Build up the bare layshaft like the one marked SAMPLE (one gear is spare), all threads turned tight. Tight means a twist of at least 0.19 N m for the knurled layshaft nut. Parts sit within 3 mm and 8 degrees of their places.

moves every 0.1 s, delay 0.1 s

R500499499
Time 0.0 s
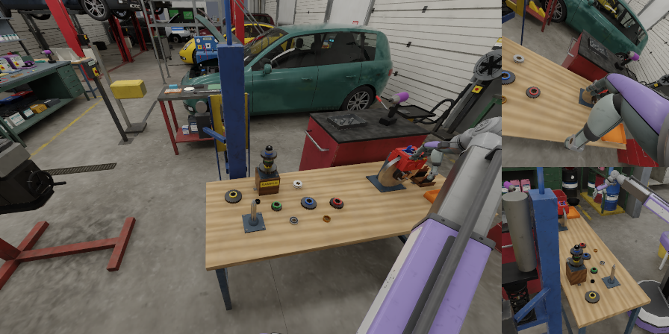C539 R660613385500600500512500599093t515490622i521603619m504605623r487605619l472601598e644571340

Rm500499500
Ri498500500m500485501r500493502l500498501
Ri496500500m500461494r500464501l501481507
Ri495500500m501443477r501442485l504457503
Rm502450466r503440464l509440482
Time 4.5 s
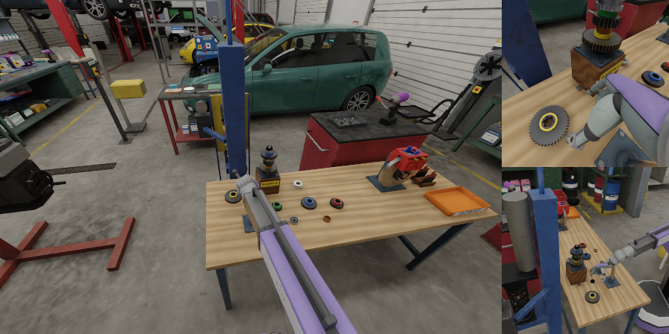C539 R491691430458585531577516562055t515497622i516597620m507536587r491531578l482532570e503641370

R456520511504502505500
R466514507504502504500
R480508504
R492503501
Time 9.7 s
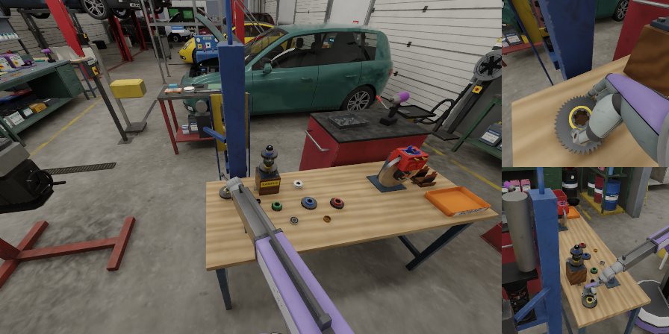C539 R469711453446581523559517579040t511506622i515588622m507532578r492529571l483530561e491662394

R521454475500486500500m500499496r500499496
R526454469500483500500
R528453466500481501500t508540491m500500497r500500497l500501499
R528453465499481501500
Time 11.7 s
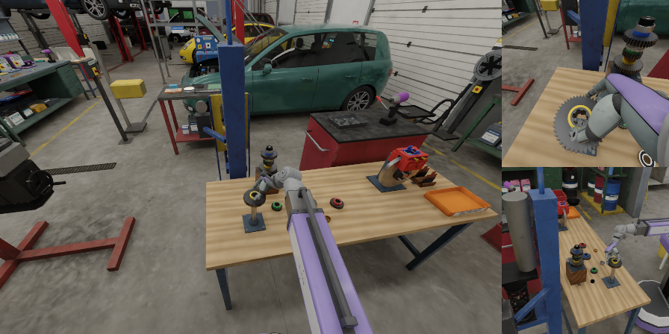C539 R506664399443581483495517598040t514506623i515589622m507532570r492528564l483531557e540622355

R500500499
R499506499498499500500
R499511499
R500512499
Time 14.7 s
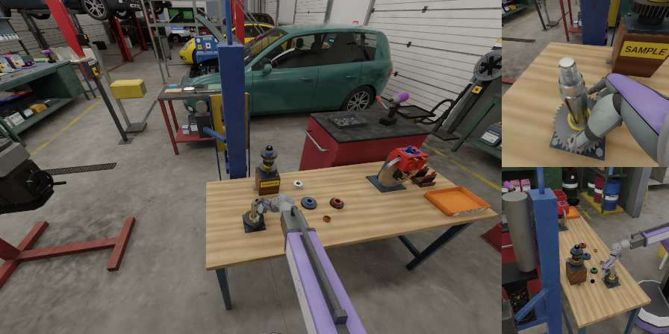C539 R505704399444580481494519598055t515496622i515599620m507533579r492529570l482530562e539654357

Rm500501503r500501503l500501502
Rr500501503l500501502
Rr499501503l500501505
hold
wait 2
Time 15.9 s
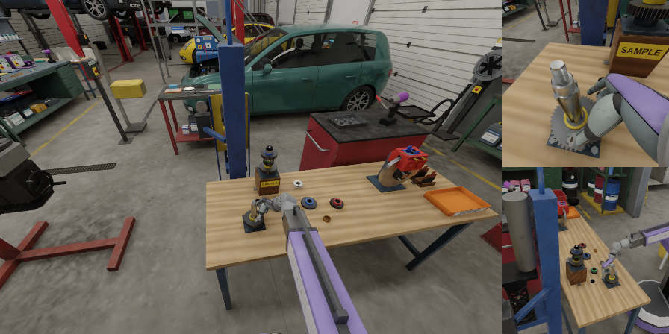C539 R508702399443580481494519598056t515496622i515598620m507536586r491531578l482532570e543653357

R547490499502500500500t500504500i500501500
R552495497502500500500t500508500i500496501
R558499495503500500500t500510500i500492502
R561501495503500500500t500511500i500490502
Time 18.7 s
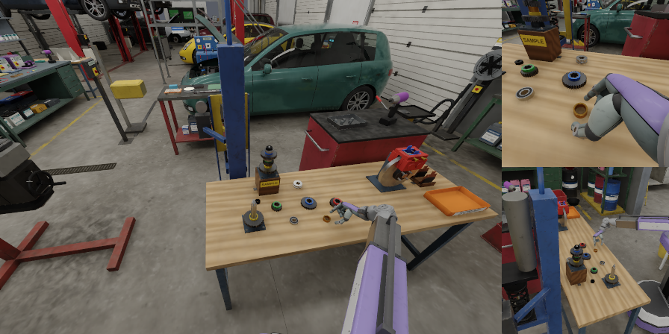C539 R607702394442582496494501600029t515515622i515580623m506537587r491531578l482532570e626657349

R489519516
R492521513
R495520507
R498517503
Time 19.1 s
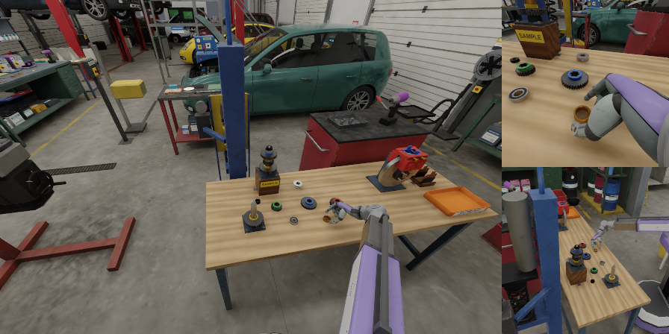C539 R604709399442582496494501600029t515515622i515580623m506537587r491531578l482532570e623663354

R499510500
R500503499501501499500
R500499499
R500499499
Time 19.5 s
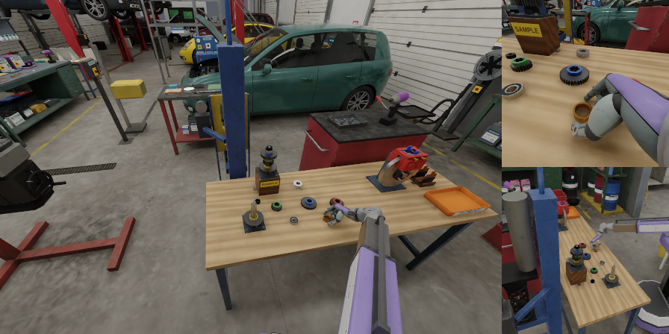C539 R603714400443582497495500600029t515515622i515580623m506537587r491531578l482532570e623667354

hold
Rt500502500i500497500
Rt500506500i500494500
Rt500509500i500491500
Rt500509500i500490500
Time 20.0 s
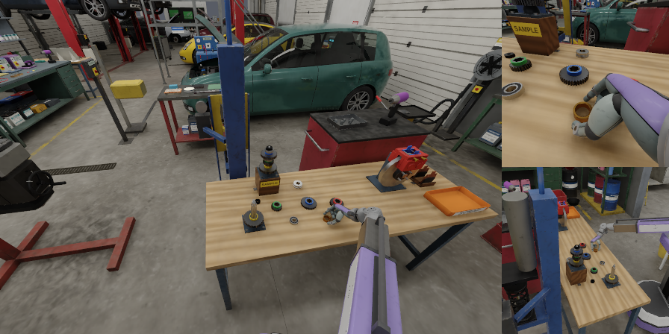C539 R603714400443582497495500600023t515518622i515576623m506537587r491531578l482532570e622667354

Ri500489500
Rt500498499i500494499r500500499
Rt500506497i501488498m501499497r500499497l501500498
Rt501515495i502484497m501498496r500499496l502499496
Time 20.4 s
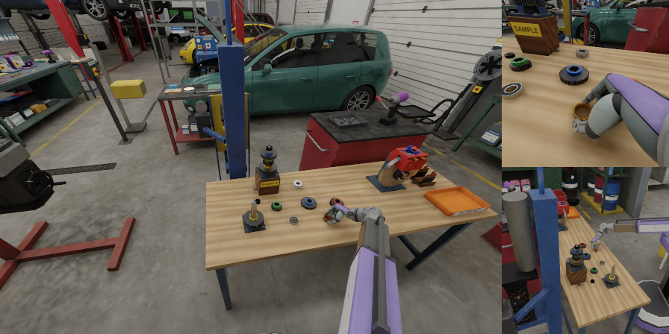C539 R603714400443582497495500600019t515520622i515569623m506537587r491531578l482532570e622667354

R500495499t501519495i502483497m500498496r500499496
R499486499t502520495i503483497m500498496r500499496l502499496
R495479499i503482496m500498496r500499496l501499496
R487475499500499501500t502518495m500499496r500499496l501499496
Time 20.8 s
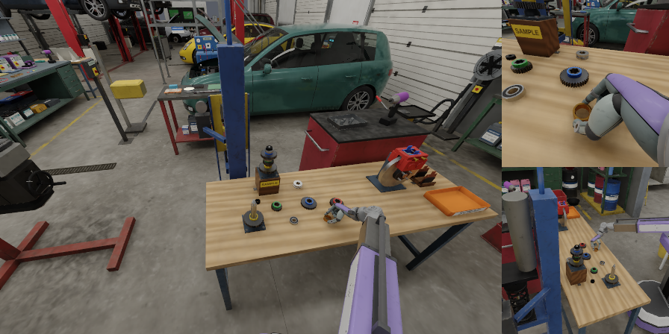C539 R603712400443582497495500600016t515520622i515567623m506535582r491530575l483531566e622665354

R476475499t502519495m500499496r500499496l501500496
R463474498500498502500t502520495m500499496r500499496l501500497
R454474497499497502500m500499496r500499496l501500497
R450474497499497502500m500499496r500499496
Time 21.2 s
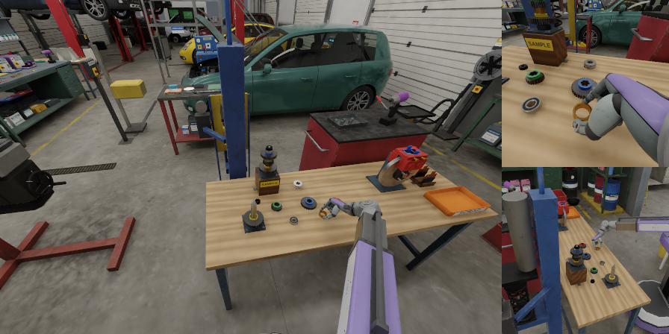C539 R592701399442581496493500600015t515521622i516567623m506533577r492529570l484530560e615657353

R449474498500497502500t502519495m500499496r500500496l500501498
R448474498500498502500
R449474498500498502500m500500497r500500497l500501499
R448473497500497502500
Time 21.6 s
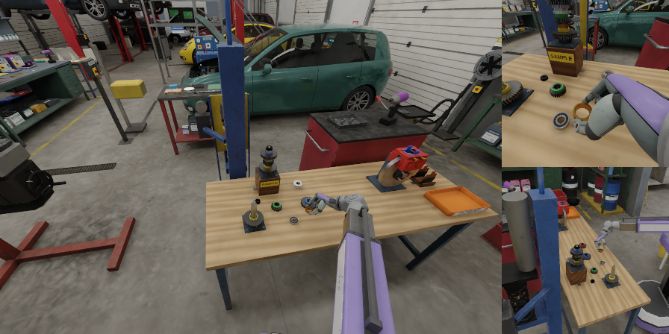C539 R572691399441580493490501599014t515521622i516567623m507532572r492528566l483531557e599649353

R449474497500497503500m500501498r500500497
R449473497500497503500
R449474497
R449473498500498502500
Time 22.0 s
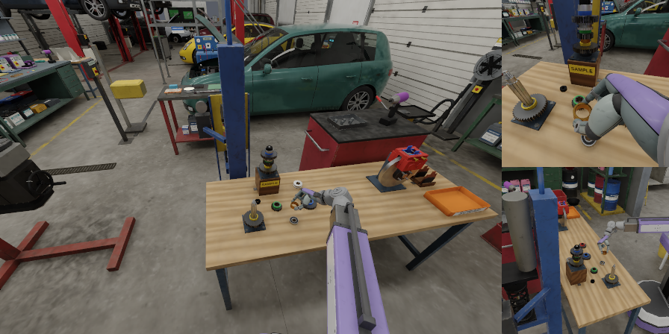C539 R552681398439579491486501599015t515521622i516567623m507533570r492528565l483531556e584641352

R449474497500497502500
R448474497
R448476497500498501500
R448476497500499500500
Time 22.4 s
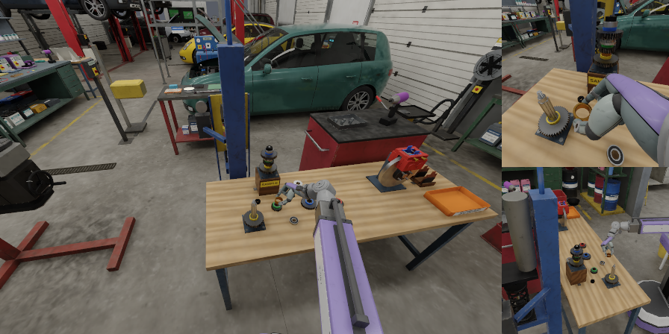C539 R532671397438578489483501599015t515521622i516567623m507533570r492528564l483531556e568633351

R449480496501501498500
R451486496502503495500
R457495496502503495500
R467501497501502497500
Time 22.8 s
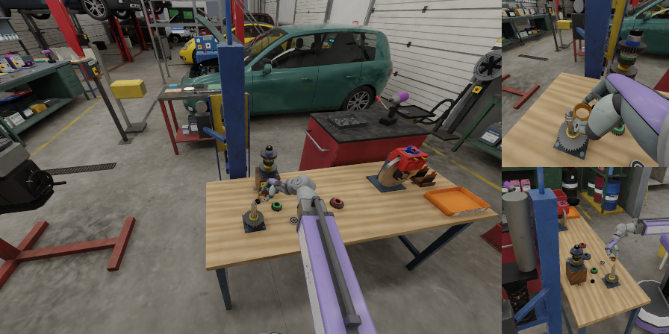C539 R512665396442581491485501599015t515521622i516567623m507533570r492528564l483531556e550627349

R480504498
R491502498
R499500499
hold
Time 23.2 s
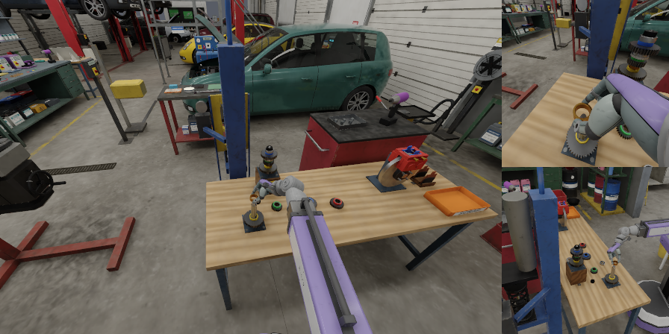C539 R504666395443582492486501599015t515521622i516567623m507533570r492528564l483531556e541627347

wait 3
R502499499t503519495r500501498
R503499499
hold
hold
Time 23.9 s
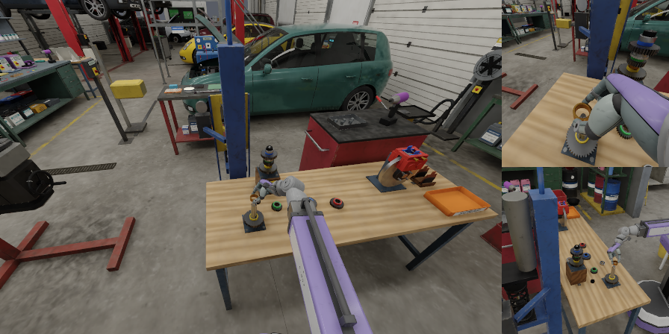C539 R505666395443582492486500599015t516521622i516567623m507533570r492529564l483531556e542627347

hold
R500503500502500498500
R500508501504500497500
R500513500503500497500
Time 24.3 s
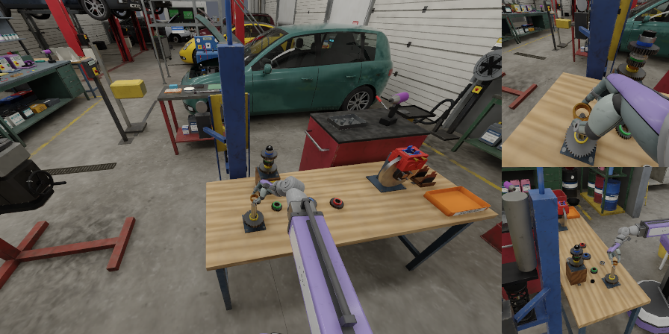C539 R505667396444582492486500599015t516521622i516567623m507533570r492529564l483531556e542627347

R500515500
R500515499
R501513500
R501512499
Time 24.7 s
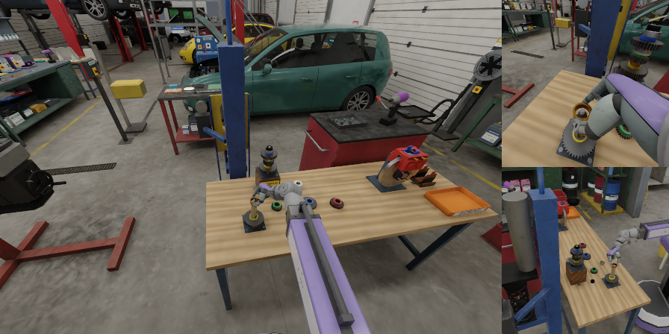C539 R505673396446584494486498599015t516521622i516567623m507533570r492529564l483531556e541632347

R501514499
R501520499
R501527499
R501532499
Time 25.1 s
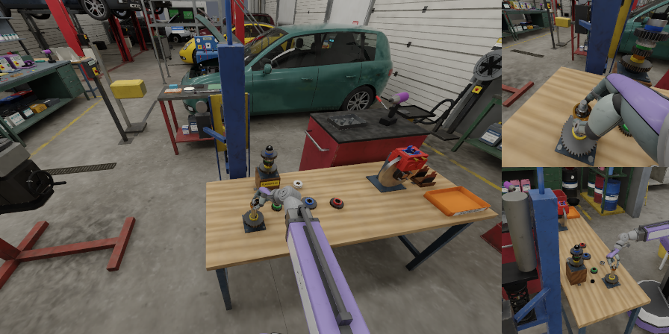C539 R505680396446584494486498599015t516521622i516567623m507533570r492529564l483531556e541637347

R501534499
R501533499
R501530499
R501522499
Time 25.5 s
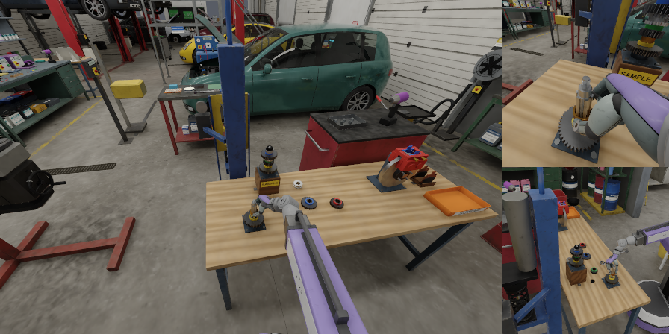C539 R505694396446584494486498599015t516521622i516568623m507533570r492529564l483531556e541647347

R501514499t501514497i501486498r500500499
R501506499t500505499i500495499
Rt500499500i501500500r499500500l499500500
Ri501501500r499500500l500500499
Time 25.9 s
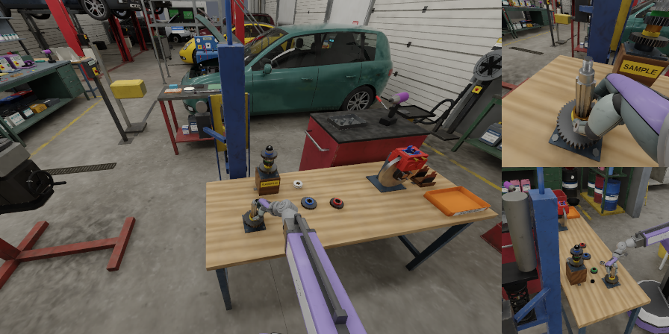C539 R505699396446584494486498599016t516520622i515568623m507533570r492529564l483531556e541653347

Rt500499500r500500499l501500500
Rt500499500i500501500r501500500l501500500
Rt500497500i500503500
Rt500494500i500509500m500500504r500500503l500500502
Rt499494500i499511500m500501506l500500508
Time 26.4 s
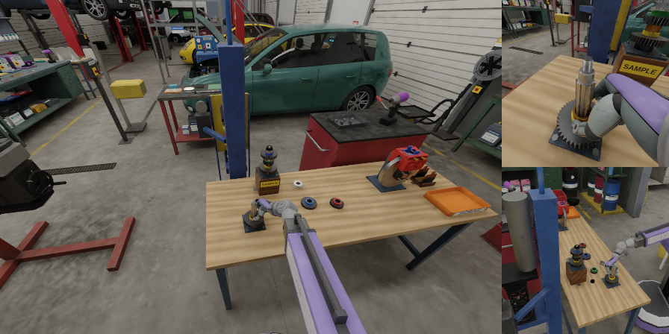C539 R505699396446584494486498599020t516517622i516572623m507533570r493529564l483531556e541653347

Rt499497500i499507500m500502511r499501509l500499509
Rt499500500m500502507l500500506
Rm500503505
Rt500501500m500501503r500501503l500501502
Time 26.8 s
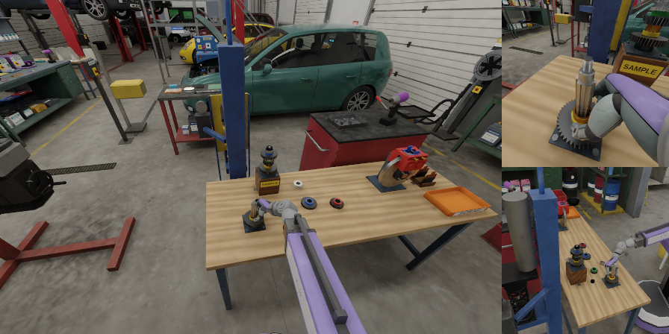C539 R505699396446584494486498599029t515514622i515580623m507535580r492530573l482531564e541653347

Rm500501503r500501503l500501502
Rr500501504l500501506
Rm500501502l500501505
Rm500500502
hold
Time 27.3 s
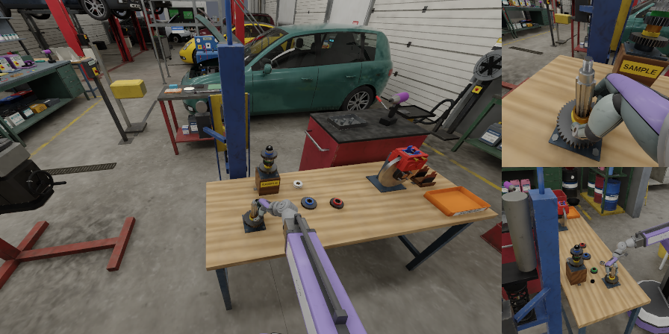C539 R505699396446584494486498599030t515514622i515580623m507536584r492531578l482532570e541653347

Rm500500502
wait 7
R511494501
R523490503t500496500i500505500
R534487507499501500500t500493500i500507499
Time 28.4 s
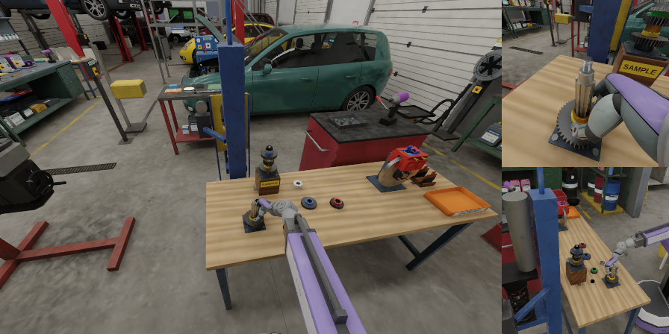C539 R506699396446584494486498599029t515514622i515580623m507536586r492531579l482532570e541653348

R538490512497502500500
R543496521494505500500
R547503529490507501500
R549508535488509501500
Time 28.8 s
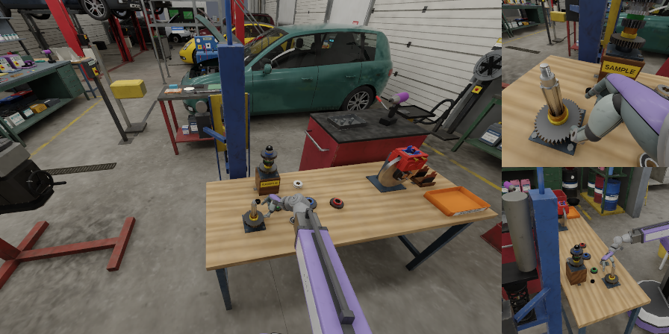C539 R520695401446584493489501599039t515508622i515587623m507536587r492531579l482532570e552649353

R548509536487510501500
R540507530489509501500
R529505521492506501500
R516502510496503500500
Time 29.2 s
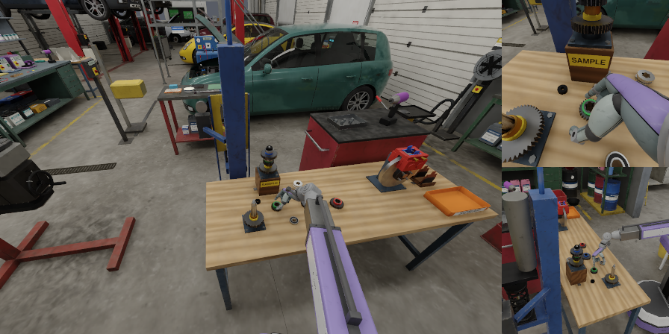C539 R536698413443581486500516599040t515507622i515587622m507536587r492531579l482532570e566650369

R506500503
hold
hold
hold
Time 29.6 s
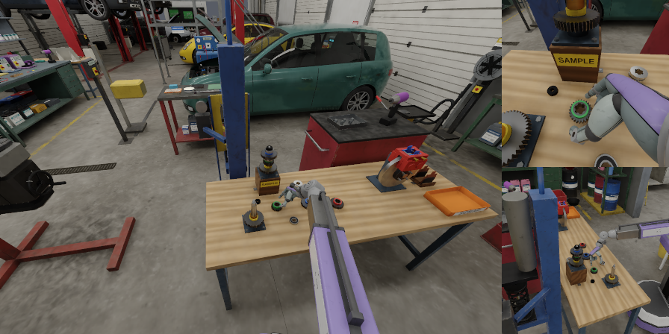C539 R542699417442580484503521598040t515507622i515587622m507536587r492531579l482532570e569650372

hold
R499500499
hold
hold
hold
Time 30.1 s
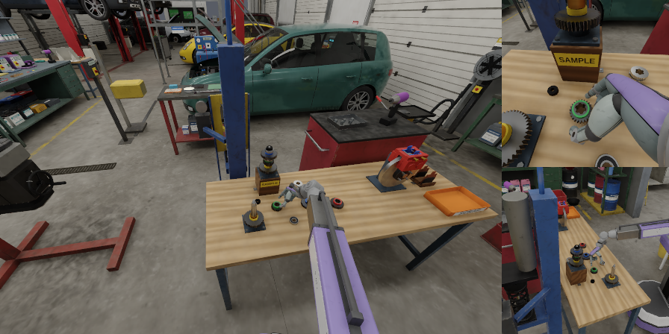C539 R541699417442580485503521598040t515507622i515587622m507536587r492531579l482532570e568650372

R497507506
R493516511
R492522513
R494522510
R496520505
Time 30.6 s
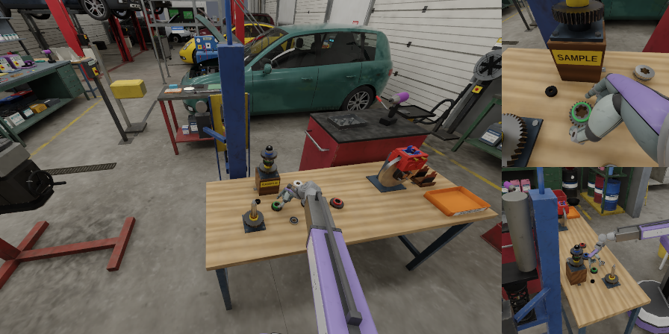C539 R539705420442580484503521598040t515507622i515587622m507536587r492531579l482532570e567655376

R499517502
R500510500
hold
hold
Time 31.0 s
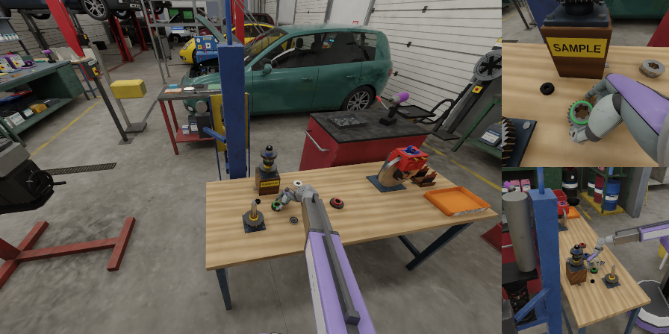C539 R538712422442580484503521598040t515507622i515587622m507536587r492531579l482532570e566661378

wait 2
Rt500502500i500497500
Rt500505500i500494500
Rt500508500i500491500
Rt500509500i500490500
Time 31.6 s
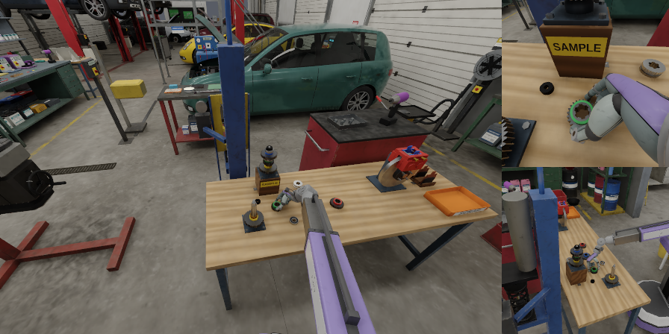C539 R538712422442580485503521598034t515510622i515583623m507536587r492531579l482532570e566661378

Rt500507500
Rt500498500r500500499
Rt500506499i501486500m500499497r500499497l500500498
Rt501515497i502479498m500498496r500499496l501499496
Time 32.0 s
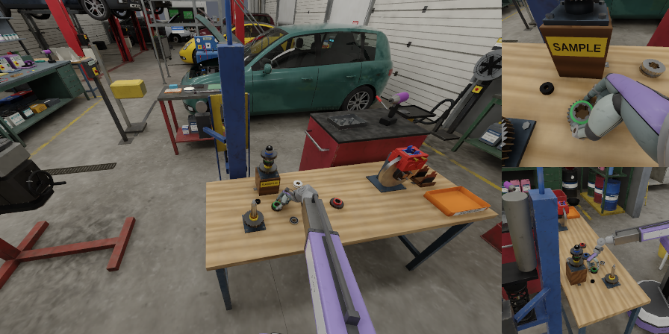C539 R538712422442580485503521598029t515513622i515579623m507536587r492531578l482532570e566661378

R501498498t501520496i502479497m500498496r500499496
R500490498t502524495i503474495m500498496r500499496l502500496
R499481498t503526494m500498496r500499496l501500496
R496473497501499500500m500499496r500499496l501500496
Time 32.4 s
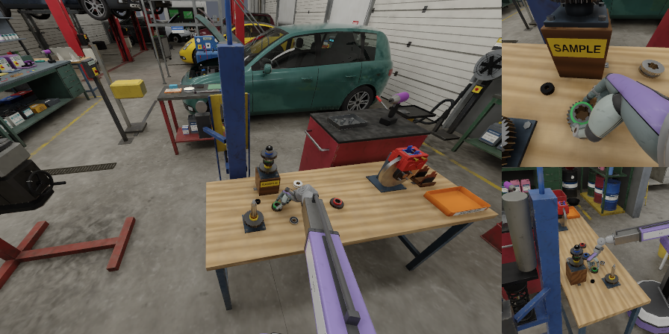C539 R538710421442580485504521598026t514514622i515576623m507534581r492530574l483531565e566660377

R493467494500498500500t503524495m500499496r500499496l501499496
R486460489500496500500m500499496r500499496l501500496
R480455484500494501500m500499496r500499496l500500497
R475451481500493501500m500499496r500499496l500500498
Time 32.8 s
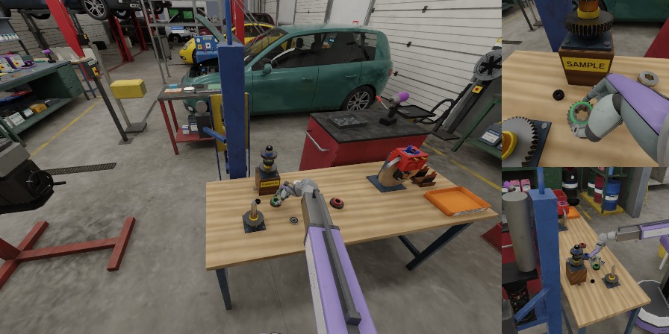C539 R534697419443581483500521598025t514514622i515576623m507532576r492528569l484531559e563650376

R474450481500492501500
R474450480500492500500m500500497r500500497l500500499
R473451480500492501500
R472452479500493501500
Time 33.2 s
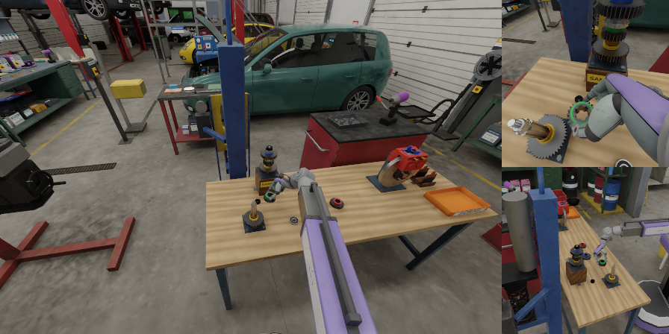C539 R525681412445581478491521597025t514514622i515576623m507532573r492528566l483531557e556635371

R471455478500494501500m500501498r500501498
R469467475500495500500
R469481473499497500500
R473494477
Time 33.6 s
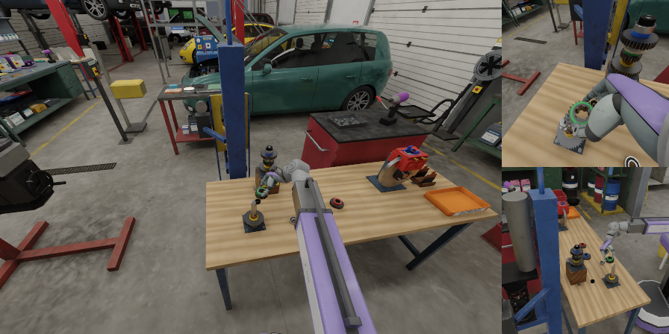C539 R514665404447581474484520597026t514514622i515576623m507533570r492528565l483531557e548621365

R479501482
R489503490t504524494r499500498
R496501495
hold
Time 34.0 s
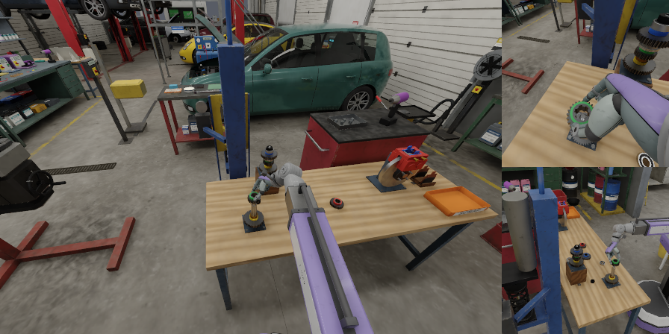C539 R505664396447580473483521596025t515514622i515576623m507533570r492528565l483531557e541621358

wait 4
R502498499
hold
hold
hold
R501500500503501500500
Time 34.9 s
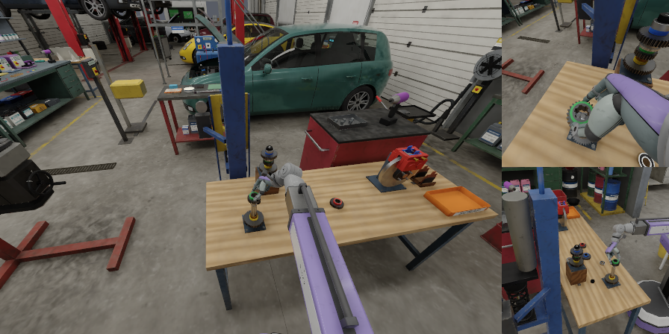C539 R505665396447580473482521596025t516514622i515576623m507533570r492528564l483531557e541621358

R501503501505502499500
R501509500505501499500
R501514499
R501514499
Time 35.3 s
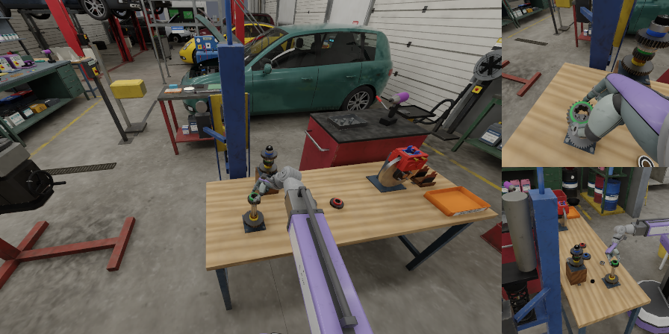C539 R505667397448582477484517597025t516514622i515576623m507533570r492528564l483531557e540623356

R501512499
R501511499
R501511499
R501515499
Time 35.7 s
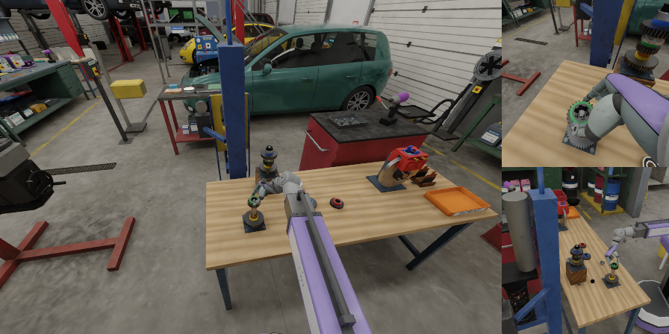C539 R505673397447582478484516597025t516514622i515576623m507533570r492528564l483531557e540628356

R501520499
R501525499
R501529499
R501529499
